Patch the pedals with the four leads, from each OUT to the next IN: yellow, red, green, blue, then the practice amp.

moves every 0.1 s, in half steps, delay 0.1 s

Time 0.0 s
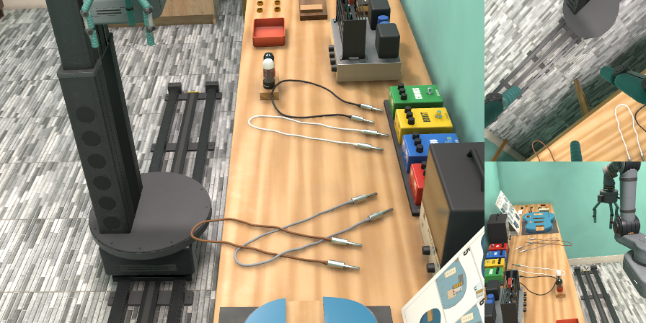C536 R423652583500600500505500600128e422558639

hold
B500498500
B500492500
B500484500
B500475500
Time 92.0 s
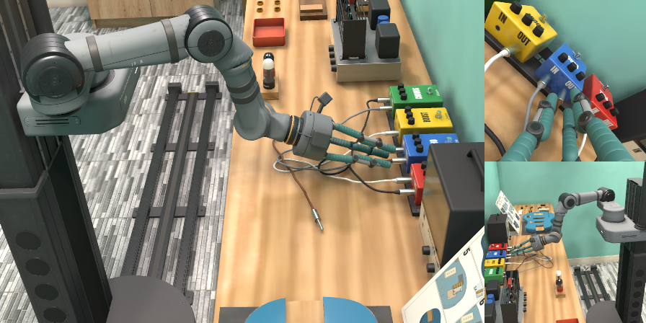C536 R563706533594534489533406495025e472626534

R492440501507534507500
R486438497505538507500
R471446489505538507500
R455460483507536507500
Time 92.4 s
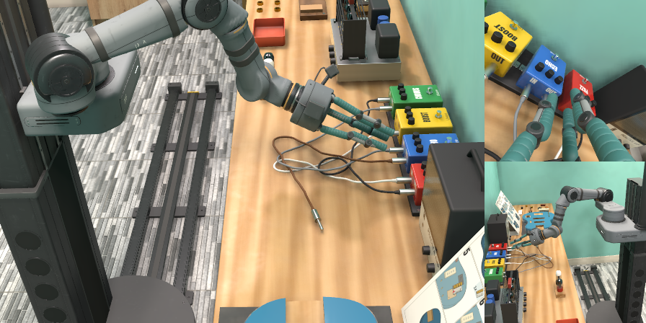C536 R561694533588538471535408483025e471616541

R444476478505536507500
R440490474505538507500
R440500474505538507500
R439502472505538507500
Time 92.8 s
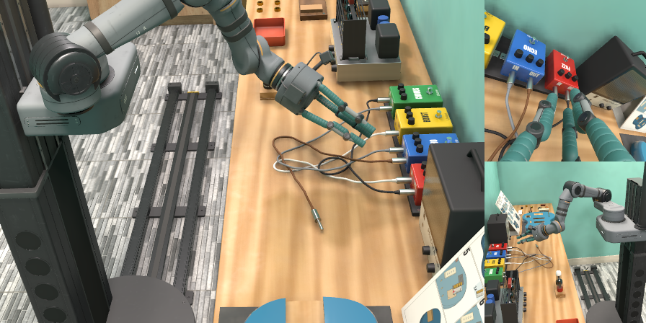C536 R547690527573545449532411467025e467606549

R437500472505538509500
R437500472505538509500
R439502472505538507500
R440502472505538507500
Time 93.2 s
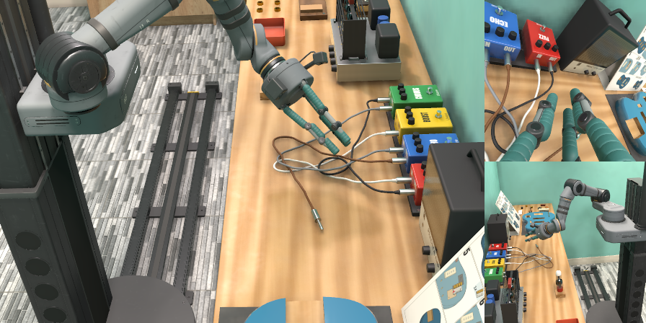C536 R534690522555551434526415455025e466603552

R439506472505538507500
R440512474507538509500e508502499
R450530479507538509500
R463548486505536507500
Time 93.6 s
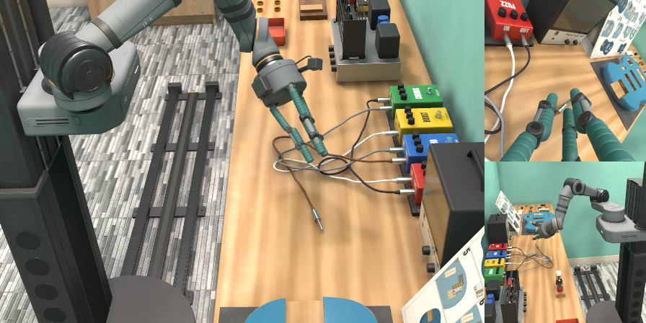C536 R523692517536557426519418446025e467602552

R479554494505536507500
R490552499505536507500
R496542502505530507500
R496530502504522504500
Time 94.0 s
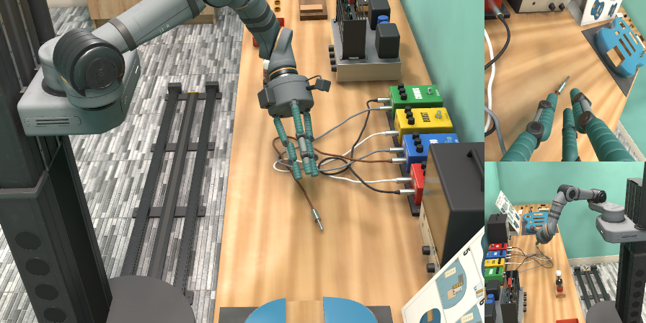C536 R518704516510562422506421439025e479612554

R498514500504512502500
hold
R500500500
R500500500500500500500
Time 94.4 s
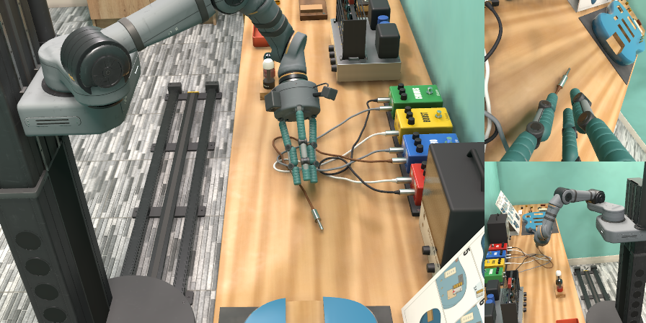C536 R518705516505563422503422437025e482614554

hold
R500500500
R500500498
R503502486500494500500
R507506471500490500500
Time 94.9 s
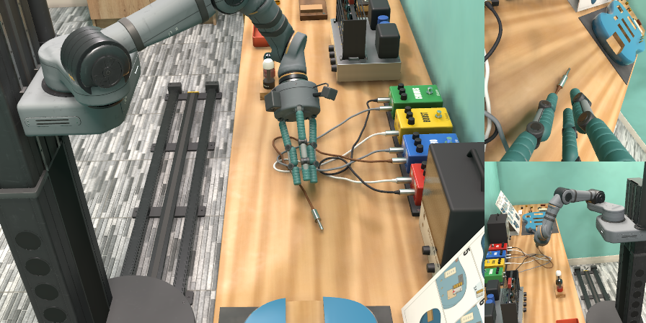C536 R518705516505563422503422437025e482614554

R510516457498488500500
R513528453498488500500e491520471
R509536467500488500500
R504536482500490500500
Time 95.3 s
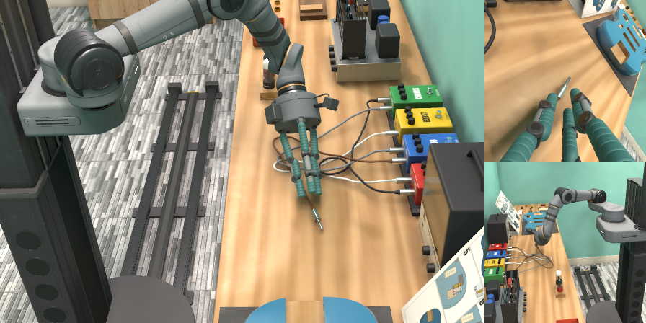C536 R520709508511562422509422439025e481616549

R501526494
R500518498
R502510500
R502508500502500500475
